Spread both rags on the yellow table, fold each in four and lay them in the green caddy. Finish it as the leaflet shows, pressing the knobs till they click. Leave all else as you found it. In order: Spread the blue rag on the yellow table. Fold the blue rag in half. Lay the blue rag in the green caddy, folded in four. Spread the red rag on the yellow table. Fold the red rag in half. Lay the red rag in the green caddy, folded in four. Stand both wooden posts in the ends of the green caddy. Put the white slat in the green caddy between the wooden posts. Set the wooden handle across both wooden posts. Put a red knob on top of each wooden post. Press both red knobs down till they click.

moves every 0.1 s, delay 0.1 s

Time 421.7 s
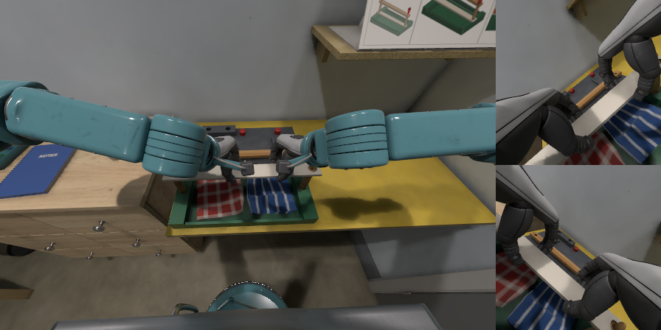C552 R519586314483599497484500599034t516521624i521571625m505570626e605539292 L491586313517598499494500400034t515479624i521429625m505430625e408530294 E498552

R500520500e500509499 L500519500
R500520500e500509499 L500520500
R500520500e500510499 L500521500
R500521500 L500521500
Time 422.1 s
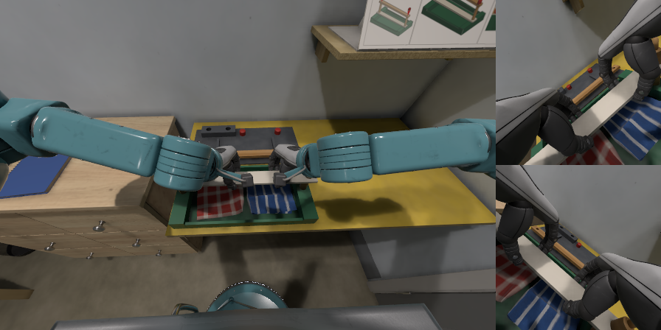C552 R519595314483599497484500599034t516521624i521571625m505570626e605544292 L491595313517598499494500400034t515479624i521429625m505430625e409535295 E498552

R500521500 L500520500
R500520499 L500520499
R500519499 L500519499
R500515500 L500515500
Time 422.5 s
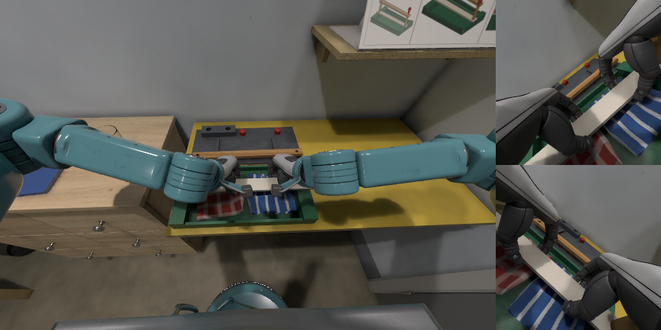C552 R519604314483599497484500599034t516521624i521571625m505570626e605549291 L491603313517598499494500400034t515479624i521429625m505430625e409541295 E498552

R500510500 L500510500
L500505500
R500501500
hold
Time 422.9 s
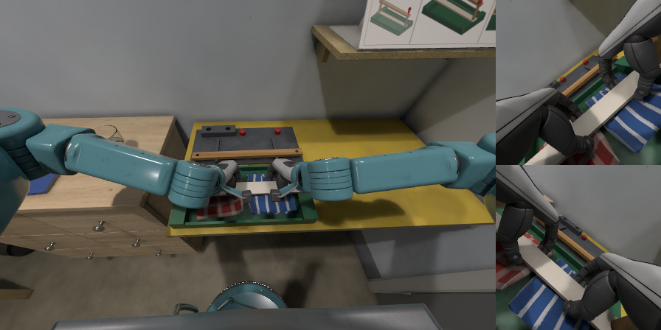C552 R519607314483599497484500599034t516521624i521571625m505570626e605552291 L491607313517598499494500400034t515479624i521429625m505430625e409545295 E498552

hold
Rt500521495i499487497m500492497 Lt500480495i500513497m500507498
Rt500507499i500495499m500497499 Lt500493499i500505499m500502499
Rt500499500i500501500m500501500 Lt500501500i500499500m500499500
Rt500499500 Lt500501500i500499500m500499500
Rt500499500i500502500m500502500 Lt500501500i500498500m500498500
Rt500499500i500502500m500503500 Lt500502500i500498500m500498500
Rt500495500i500506500m500507500 Lt500505500i500494500m500494500
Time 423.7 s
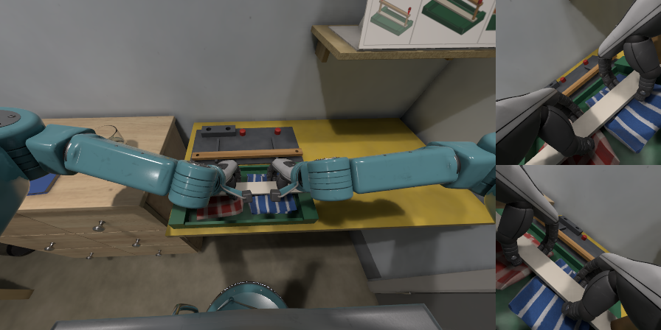C552 R519607314483599497484500599039t516519625i521573625m505571626e605552291 L491607313517598499494500400039t515482625i522427625m505429625e409545295 E498552

Rt499495500i500506500 Lm500494500
Rt499497500i500503500 Lt500502500i500497500
Rt499500500
hold
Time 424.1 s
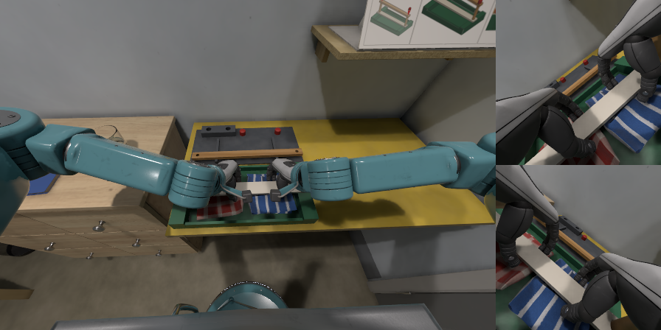C552 R519607314483599497484500599049t516514625i521579625m504578626e605552291 L491607313517598499494500400049t515486625i522422625m504422625e409545295 E498552

hold
R500499500 L500499500
R500494500 L500494500e502492501
R500487501 L500487501
R501476504e500484502 L499476504500500501500
R501470511500500498500e499478505 L497470511500500502500
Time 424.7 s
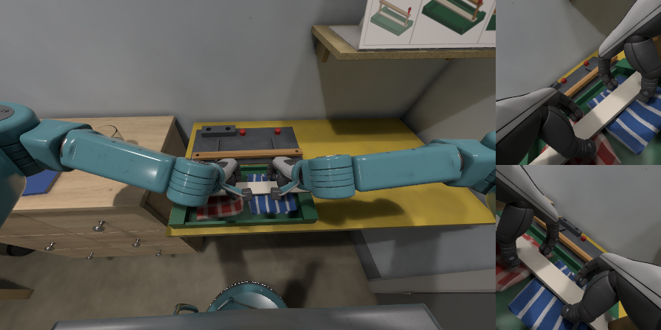C552 R519604314483599497484500599048t515515625i521578625m504578626e605551291 L491605313517598499494500400049t515485625i522422625m504422625e409542295 E498552

R501477527501500496500e494480507 L493476526500500505500
R501489542501500493500e490487509 L488488541500499507500
R502497550501500492500e485490511 L486497550501500508500
R502501551501500492500e484493511 L485501551501500508500
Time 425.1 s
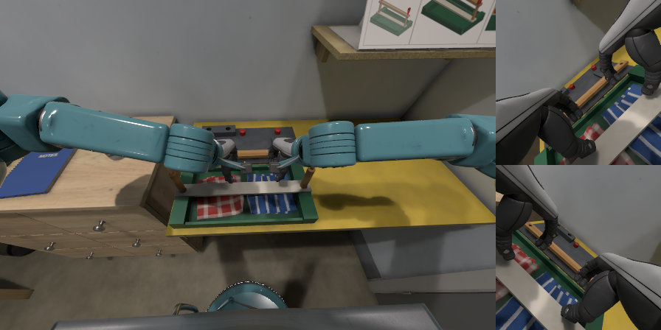C552 R520596325489599498484500599048t515515625i521578625m504578626e603543294 L488595323511599499495499400048t515485625i522422625m504422625e409534295 E498552

R502507551501500493500e482498511 L487508549501500507500
R502513547502500495500e481503510 L490513546501500505500
R501515535502501497500 L494515535
R500514522 L498513522501500501500
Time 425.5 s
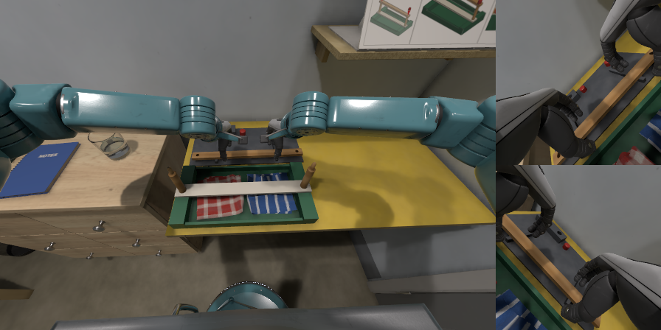C552 R521598346499600499484501599048t515515625i521578625m504578626e595541299 L482598344501600499495499400048t515485625i522422625m504422625e412534296 E498552

R500509510 L500508510
hold
L500501500
hold
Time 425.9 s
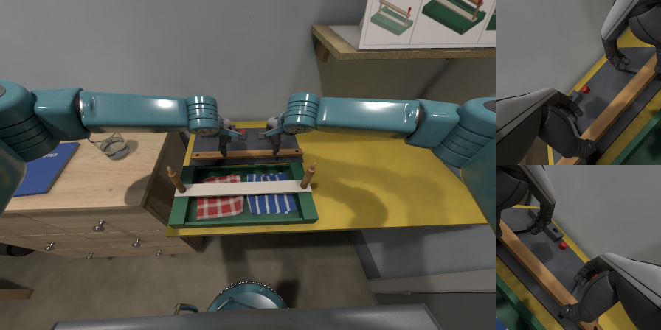C552 R521602352500600500485500599048t515515625i521578625m504578626e593543300 L481602350500600500495500400048t515485625i522422625m504422625e414536297 E498552

R499501500t500504500i500497500m500496500 L500501500t500496500i500503500m500503500
R498506501500499500500i500498500m500498499 L499506500t500495500i499502500m500501500
R497512501t501513498i499493499m500495499 L497512500500499500500t500487498i499507499m500504499
R497518501t500502500i500499500m500499500 L496517500t500498500i500501500m500501500
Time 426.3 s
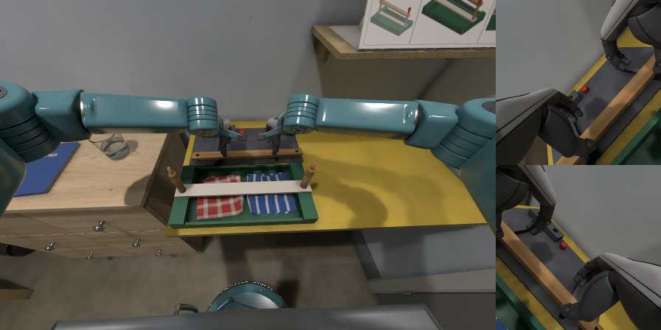C552 R521603352500600500484500599044t515517625i521576625m505576626e592544300 L481603350500600500495500400044t515482625i521424625m505424625e414537297 E498552

R497519501t500509498i500494499m500496499 L498519500t500491498i500506499m500504499
R499515500t499496500i500501500m499500500 L499515500t500504501i500499501m500501501
R500508500 L500509500
R500504500m500502501 L500504500t500506501
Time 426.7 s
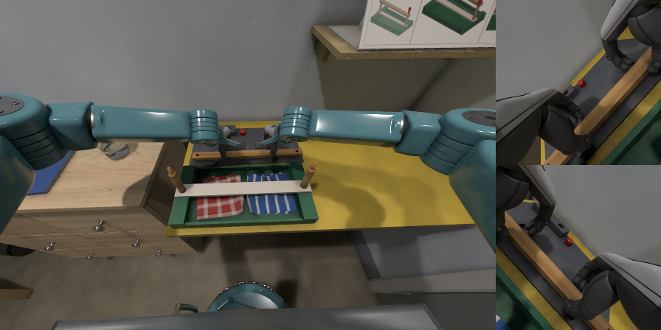C552 R520610353500600500484500599032t516525623i521572625m504573625e591548300 L480610350500600500496500400033t515475624i521428625m505427625e414541297 E498552

hold
hold
L500500500
Rt500502501i500499501m500497500 Lt500496500i500504500m500504500
Rt500504501i500496501m500494500 Lt500494500i500506500m500506500
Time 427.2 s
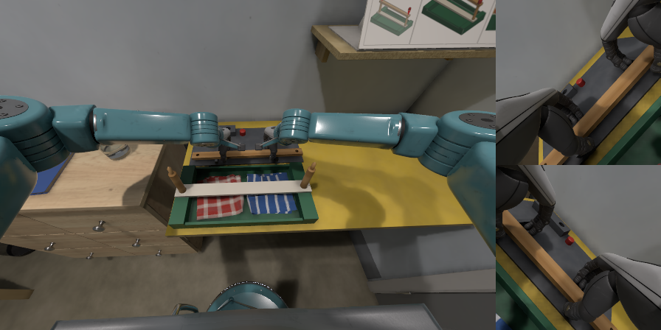C552 R520611353500600500484500599039t515520624i521574625m504575626e591549300 L480611350500600500495500400040t515481625i521426626m505426626e414542297 E498552

Rt500505500i500496500 Lt500494500i500506500m500506500
Rt500506500i500494500m500494500 Lt500495500i500506500m500506500
Rt500505500i500494500m500494500 Lt500495500i500506500m500506500
Rt500504500i500495500m500494500 Lt500495500i500501500m500506500
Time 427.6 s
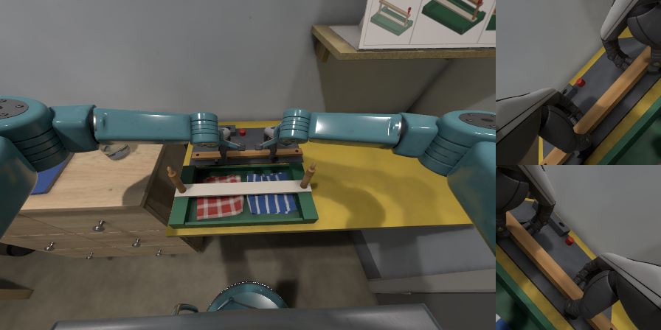C552 R520611353500600500484500599028t515525625i521569626m504567626e591549300 L480611350500600500495500400026t516475625i521433626m505434626e414542297 E498552

Rt500500499i500499500m500497500 Lt500499499i500502499m500501499
Rt501510497i500494498m500497498 Lt500489497i500508498m500503498
Rt502521494i500488496m500495497 Lt501479494i500515496m500506497
Rt503528491i499483494m500492496 Lt502473491i499518494m500509496
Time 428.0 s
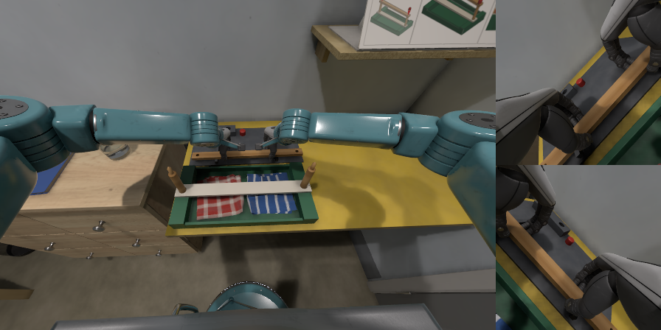C552 R520611353500600500484500599024t515526624i521566625m504565625e591549300 L480611350500600500495500400024t515474624i521434626m505435625e414542297 E498552

Rt502526491 Li499518494
Lt502474491m500509497
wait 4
R500499500 L500499500
R500494500 L500495500
R500488500 L500488500
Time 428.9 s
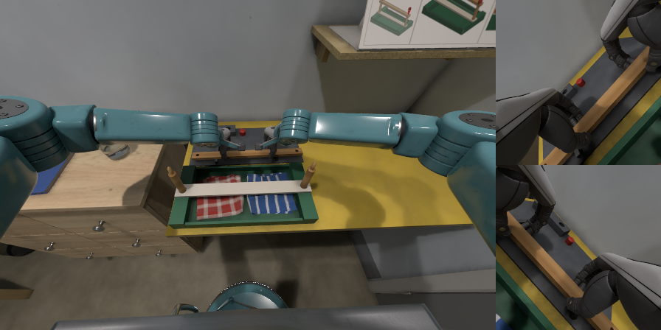C552 R520611353500600500484500599022t515528624i520566625m504565625e591549300 L480611350500600500496500400022t516473624i521435626m504436625e414542297 E498552

R500478499e503485501 L500477499e497484499
R500468496 L500468496e495479498
R499461490 L499462490e492477496
R498460482 L498460482e488477494
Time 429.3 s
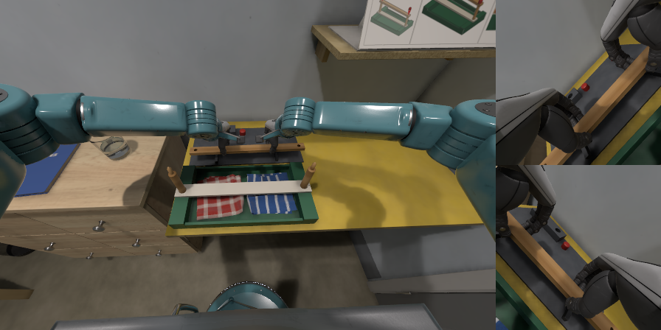C552 R520604352500600500484500599022t515528624i520566625m504565625e592543300 L480604350500600500495500400022t516473624i521435626m504436626e413536296 E498552

R497460476 L497459476e488477493
R497460472 L496460472e487476491
R497461468 L496461469499501500500e488476490
R496463466 L496464466e487478489
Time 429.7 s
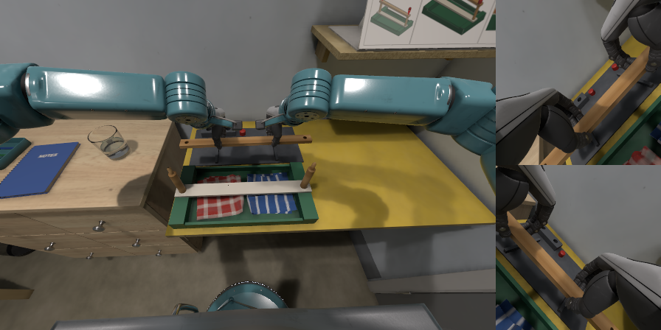C552 R519585343500600501484499599022t515528624i520566625m504565625e594534299 L479585340500600501495501400022t516473624i521435626m504436626e408526293 E498552

R496470463 L496470463e488480489
R496476461499501500500 L496476462
R496484468 L496484469
R497492479 L497492479
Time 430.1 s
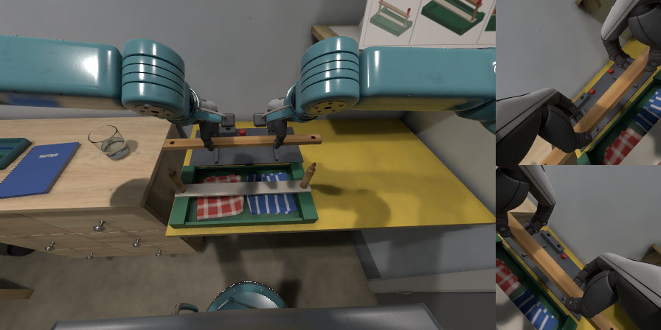C552 R517572327500600501485499599022t515528624i520566625m504565625e595527298 L477572325500600500495500400022t516473624i521435626m504436626e403518289 E498552

R499497489 L498497490
hold
R500500500
hold
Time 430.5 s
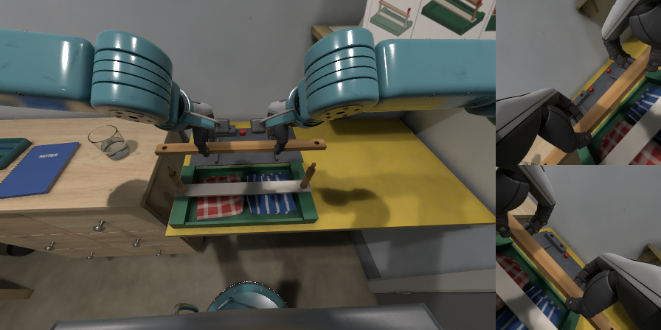C552 R516569321500600500485500599022t515528624i520566625m504565625e594525298 L476570319500600500495500400022t516473624i521435626m504436626e402517288 E498552

R500501500 L500500500500501500500
R501501497 L501502497
R501503493 L501503492
R501506486t501525492 L501506486
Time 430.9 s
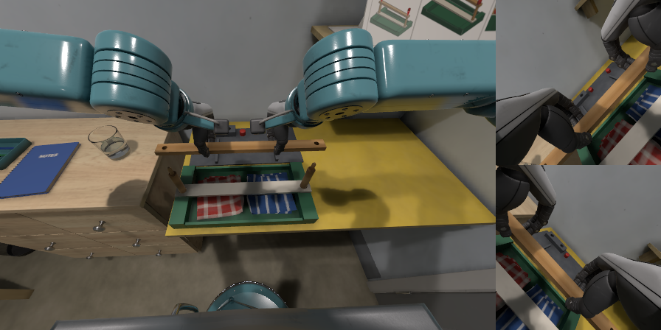C552 R517570321500600500485500599022t515528624i520566625m504565625e594525298 L477570319500600500494500400022t516473624i521435626m504436626e402517287 E498552

R501509482 L500509483
R500512485500501500500 L500512486
R500514491 L500514492
R500514497 L500514497
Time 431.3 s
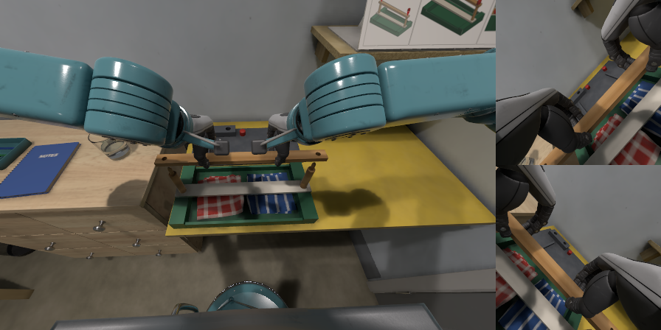C552 R517573314500600500486500599022t515528624i520566625m504565625e594527299 L477573313500600500494500400022t516473624i521435626m504436626e402518288 E498552

R500511499 L500511499
R500509500 L500509500
R500509500 L500510500
R500511500 L500510500e500501501
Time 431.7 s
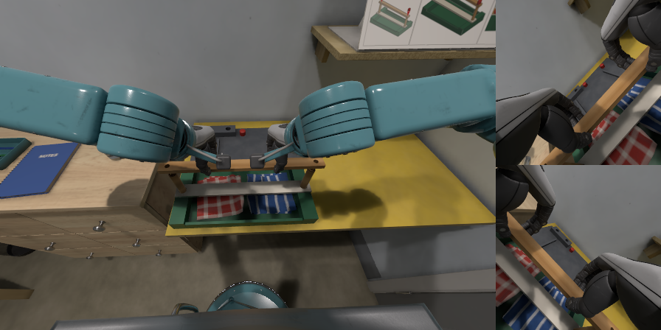C552 R517578314500600500486500599022t515528624i520566625m504565625e593530299 L477578312500600500494500400022t516473624i521435626m504436626e402521289 E498552

R500510499 L500509500e501502501
R500507499 L500507500
R500505500 L500504500
L500502500
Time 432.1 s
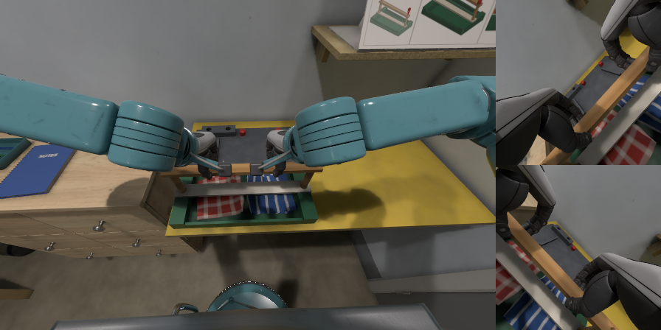C552 R517582313500600500486500599022t515528624i520566625m504565625e593532299 L477582312500600500494500400022t516473624i521435626m504436626e403523290 E498552

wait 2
Rt500519494i500487496m500493498 Lt500480494i500514496m500507497
Rt500507498i500496499m500498499 Lt500493498i500505499m500502499
Rt500499500i500501500m500501500 Lt500501500i500499500m500499500
Rt500499500i500501500m500501500 Lt500501500m500499500
Rt500499500i500502500m500502500 Lt500501500i500498500m500498500
Rt500498500i500502500m500502500 Lt500502500i500498500m500498500
Rt500494500i500506500m500506500 Lt500505500i500495500m500494500
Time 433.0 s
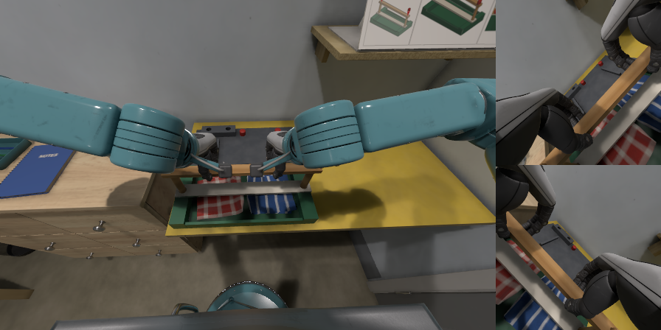C552 R517583314500600500486500599027t515526624i520568625m504567625e593533299 L477583312500600500494500400027t515475624i521432626m504434626e403523290 E498552

Rt500493500i500507500m500507500 Lt500507500i500493500m500492500
Ri500504500 Lt500505500
Lt500502500
Rt501500500i501500500
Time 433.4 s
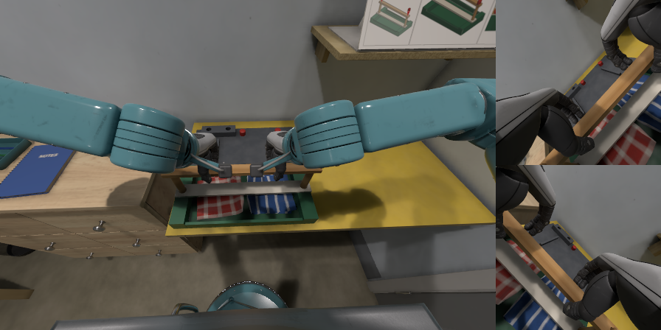C552 R517583314500600500486500599040t514519624i520575625m504574625e593533299 L477583312500600500494500400041t515481624i521425626m504426626e403523290 E498552

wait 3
R500499500 L500499500
R500495500 L500495500
R500489501e501490499 L500489501500501500500i500501500
R500482506500498500500 L500481506500502500500
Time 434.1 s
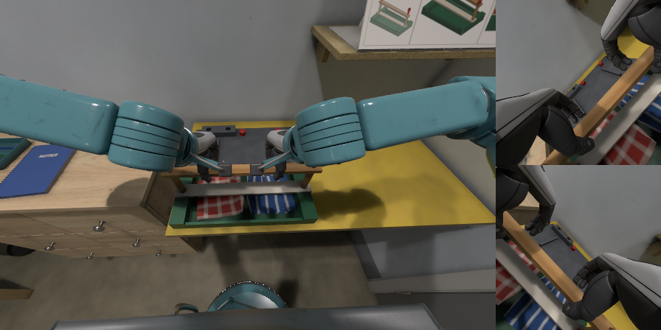C552 R517581314500600500486500599040t515520624i521575625m504574625e593532299 L477581312500600500494500400041t515481624i521425626m504426626e402523290 E498552

R500477513500496500500 L499477514500503500500
R500485529500493500500 L500485529500507500500
R501497543500489500500 L501497543501511500500e495504498
R506509549500489500500 L505509548501511500500e502510504
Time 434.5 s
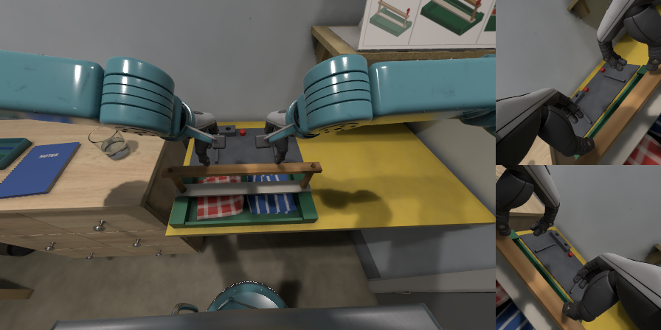C552 R517575320500600500480500598040t515520624i521575625m504574625e595528298 L477574319500600500488500401040t515481624i521426626m504426626e400520288 E498552

R511517547500491500500 L510517546501509500500e511514510
R516524542501493500500 L516524541501508500500e519515514
R519529538501494500500 L520529538501506500500
R521531537500494500500 L521531536501505500500
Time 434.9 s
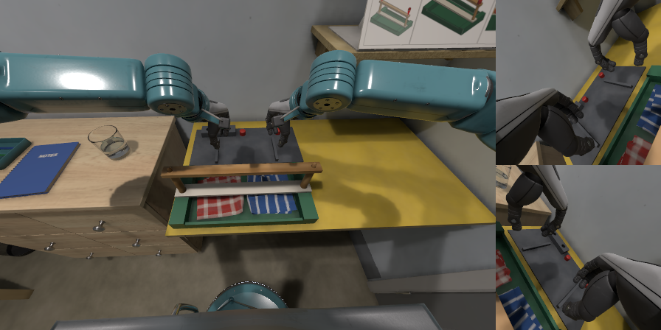C552 R522582341500600500466500594040t515520624i521575625m504574625e600533296 L482582340500600500473500404040t515481624i521426626m504426626e404524291 E498552

R521530537500494500500 L521531536501505500500
R520530538501495500500e501512499 L520530536501505500500
R518529539501496501500 L520529537501505499500
R512524542501497501500 L516526541501504499500
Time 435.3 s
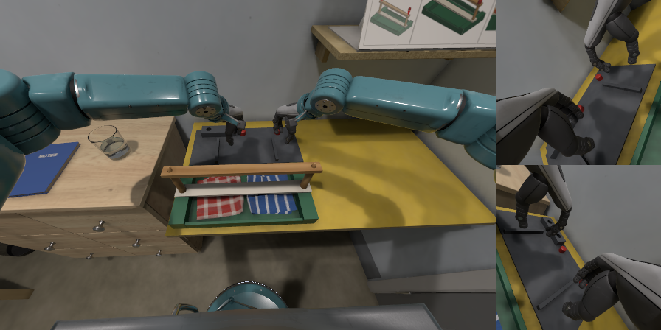C552 R530595358500600499458501591040t515520624i521575625m504574625e601540295 L490594355499600501466501406040t515481624i521426626m504425626e416533297 E498552

R506519544500498500500 L511521545501503500500
R500514546 L507516547
R496511545501499500500 L504513545
R495508536 L503509536
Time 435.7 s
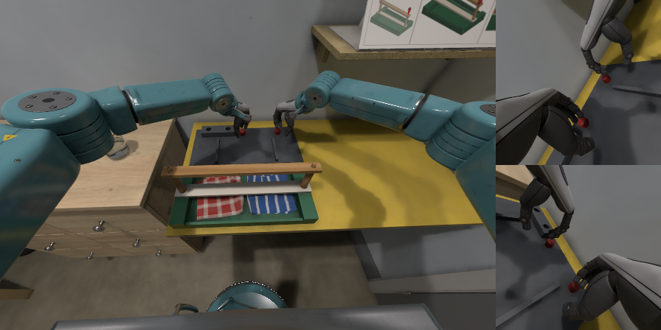C552 R532603377500600499456501590040t515520624i521575625m504574625e592545300 L494602374499600501463501407040t515481624i521426626m504425626e431541301 E498552

R496505524 L502506525
R497502512 L502503513
hold
hold
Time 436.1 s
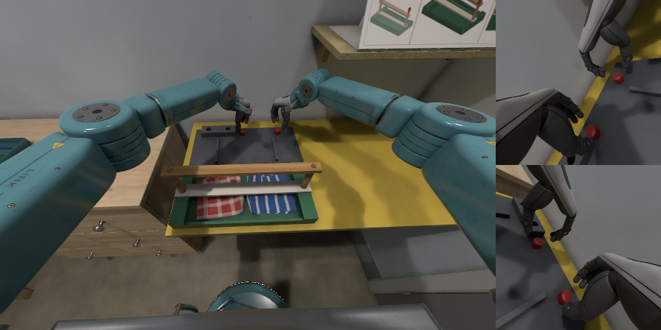C552 R531605386500600500455500589040t515520624i521575625m504574625e580548303 L494604384500600501463501407040t515481624i521426626m504425626e445546301 E498552

R500500500
L500501500
R500506501 L500506500
R499512501 L501512501
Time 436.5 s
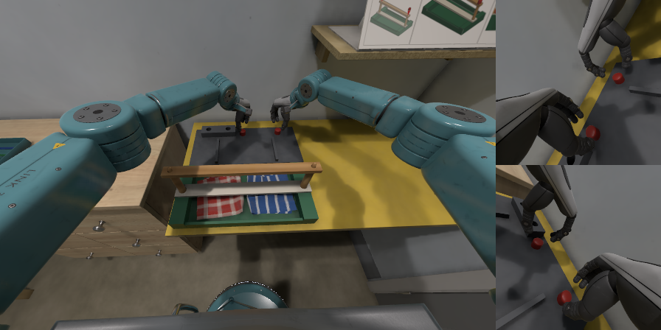C552 R531605386500600500455500589040t515520624i521575625m504574625e580548304 L494605384500600502463502407040t515481624i521426626m504425626e445546301 E498552

R499516500 L501517501
R500517500e496505500 L501517501
R500514500 L500514500
R500509500 L500509500
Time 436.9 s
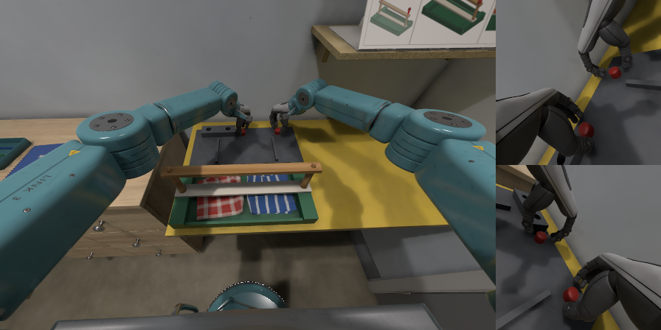C552 R531612386500600500455500590040t515520624i521575625m504574625e579551303 L495612384500600502463501407040t515481624i521426626m504425626e448550300 E498552

R500505500 L500505500
L500502500
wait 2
Lt501489500i500509500m500508500
hold
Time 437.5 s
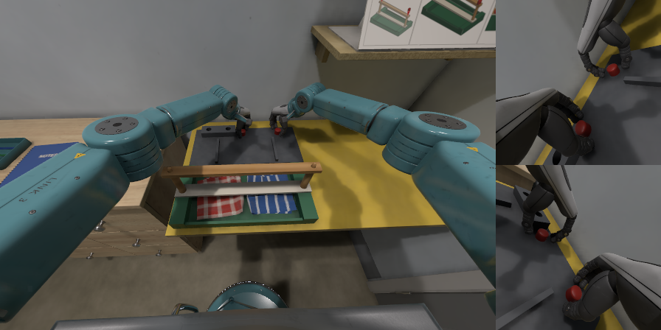C552 R531614386500600500455500589040t515520624i521575625m504574625e578552304 L495614384500600502463501407040t515481624i521426626m504425626e449552300 E498552

R500500500 Li500509500m500509500
hold
Li500502499
Lt500497499i500503498
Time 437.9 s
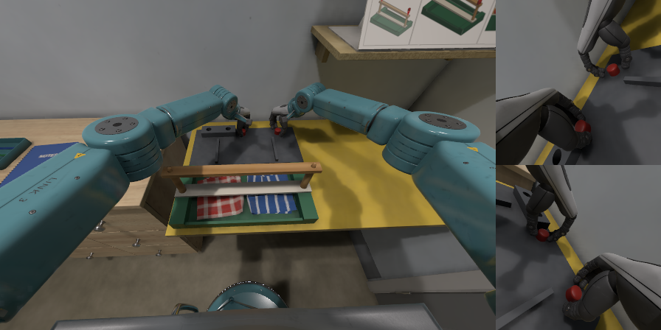C552 R531614386500600500455500590040t515520624i521575625m504574625e578552303 L495614384500600502463501407021t516471625i521435626m504435626e449552300 E498552

Lt500496499
Lt500495499i500504498m500501499
Lt500494499i500504499m500502499
Li499504500m500503499
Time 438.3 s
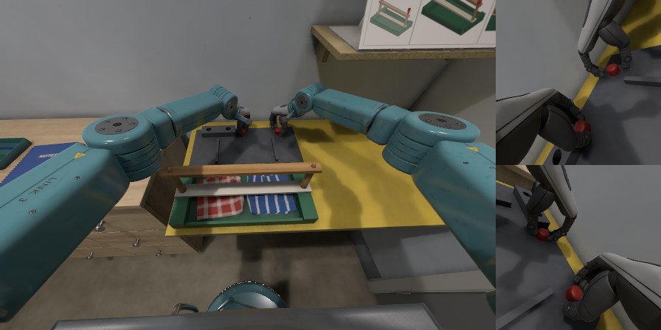C552 R531614386500600500455500589040t515520624i521575625m504574625e578552303 L495613384500600502463501407020t516471624i521436625m504436626e449551300 E498552

Lt499493499i499505500m500503499
hold
Rt501508500i500493500m500493500
Rt501510500m500492500
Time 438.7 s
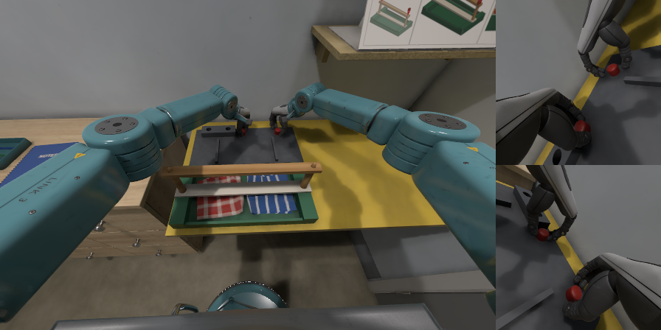C552 R531614386500600500455500589040t515520624i521575625m504574625e578552303 L495613384500600502463501407019t515470625i521437626m504436625e449551300 E498552

Rt501509500i500493500m500492500
Ri500494500m500494500
hold
hold
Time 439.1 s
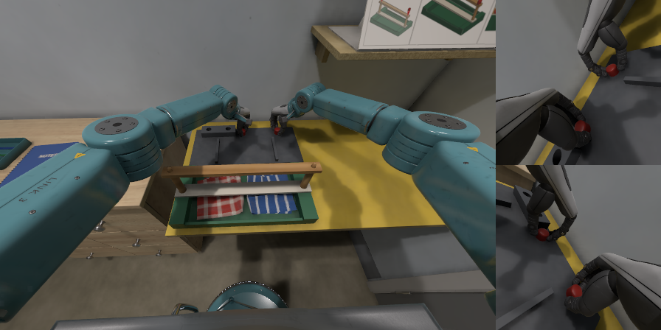C552 R531614386500600500455500589022t517529624i521566626m504565625e578552303 L495613384500600502463501407019t515470625i521437626m504436625e449551300 E498552

Rt500502500i500497500m501498500
Rt499503499i499496499m501498499
Rt499504500i499495499m501497499
Rt499505499i499496498m501498498
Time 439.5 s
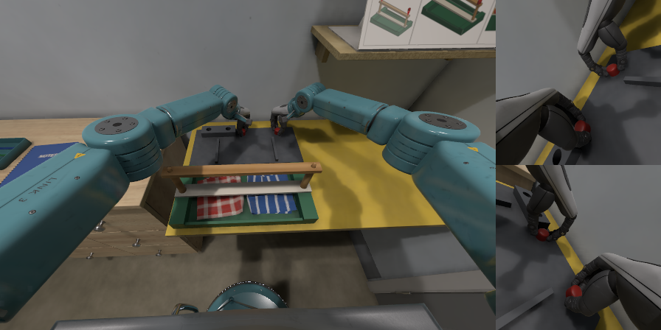C552 R531614386500600500455500589020t516529625i521564626m504564626e578552303 L495613384500600502463501407019t515470625i521437626m504436625e449551300 E498552

Rt500507498
Rt500508498m500499499
hold
R500499500 L500499500
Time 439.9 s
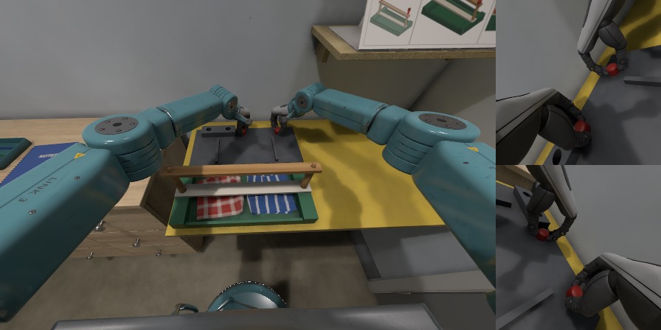C552 R531614386500600500455500589019t516529625i521563625m505564625e578552303 L495613384500600502463501407019t515470625i521437626m504436625e449551300 E498552

R500494500 L500494500
R500487498 L500488498
R502479489 L499480489
R503474477 L498474478
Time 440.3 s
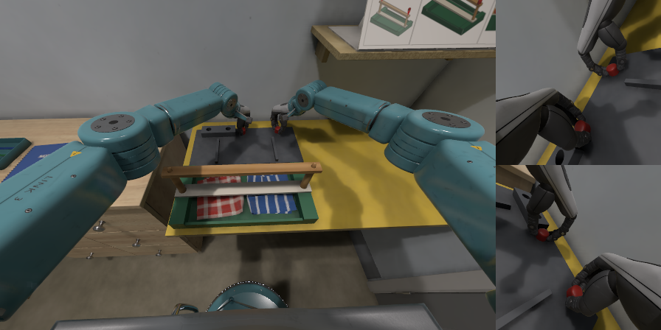C552 R531612386500600500455500590019t515530625i521563625m505564625e579550303 L495612384500600502463501407019t515470625i521437626m504436625e447550300 E498552

R505474465500499500500 L494474466500501500500
R506477458499497500500 L490476457500503500500
R506477459499493500500e535484484 L483476457499507500500
R505474463499490500500 L478474461499510500500
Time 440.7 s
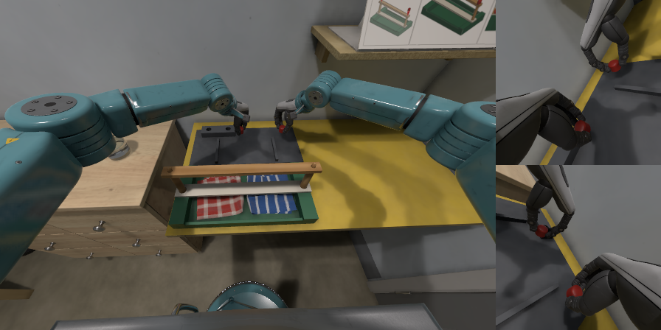C552 R533600373500600501454500589019t515530625i521563625m505564625e594544299 L492600371500600503461502408019t515470625i521437626m504436625e428542300 E498552

R505472465499488500500 L475472465499512500500
R505471467499487500500 L474471466498513500500
R505470468499487500500 L473470466498513500500
R504470467499487500500 L473470466499513500500
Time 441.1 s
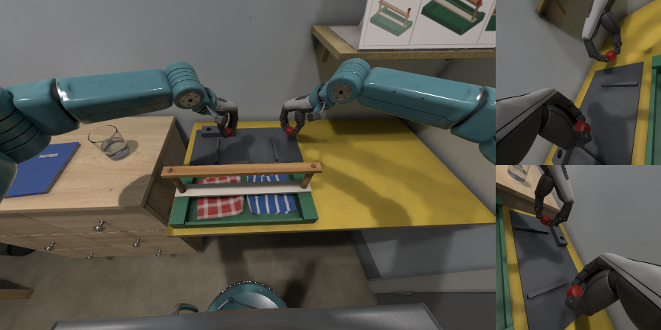C552 R535591359500600500442500582019t515530625i521563625m505564625e606538292 L484590357500600503449502414019t515470625i521437626m504436625e408536294 E498552

R504470467499487500500 L473471466499513500500e465485476
R504472467499487500500 L473472466499513500500
R505475466499486500500 L473474465499514500500
R505479463499485500500e517493482 L472478463499515500500
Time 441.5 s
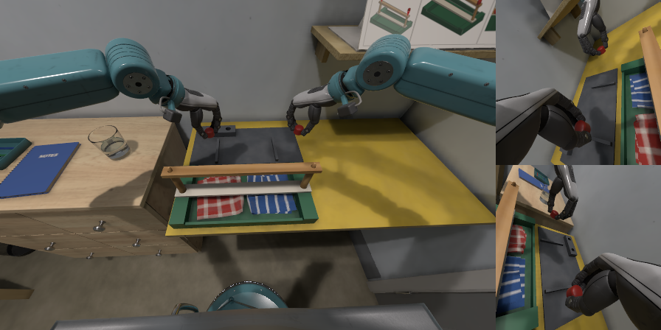C552 R537577344500600500427500568019t515530625i521563625m505564625e614534285 L471577340500600502432502426019t515470625i521437626m504436625e392530284 E498552

R505485461500485500500e518495480 L472486460499515500500
R506493458500485500500e517498479 L473493457499515500500
R506498458499485500500 L474497457499515500500
R506501460499486500500 L476501459499514500500
